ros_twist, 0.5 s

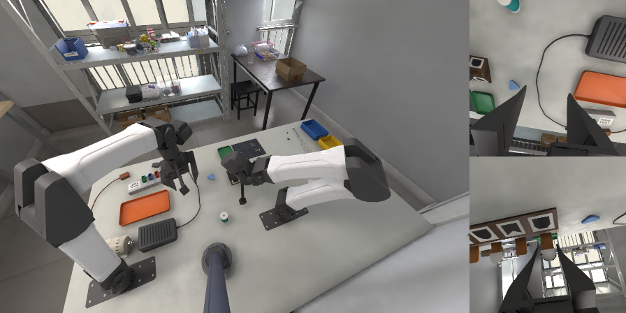R 291 -170 58, 82 -1 -57, 0 100 -1, 31. L 261 40 117, 4 -5 -100, 3 100 -5, 75. Camera -88 -28 641, 60 -23 -76, -36 -93 0

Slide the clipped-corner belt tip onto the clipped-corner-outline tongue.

right_twist: {linear: {x: -0.002, y: 0.000, z: 0.000}, angular: {x: 0.01, y: 0.01, z: 0.01}}
right_gripper: {position: 0.015}
left_twist: {linear: {x: 0.000, y: 0.000, z: 0.001}, angular: {x: 0.00, y: 0.00, z: 0.00}}
left_gripper: {position: 0.075}
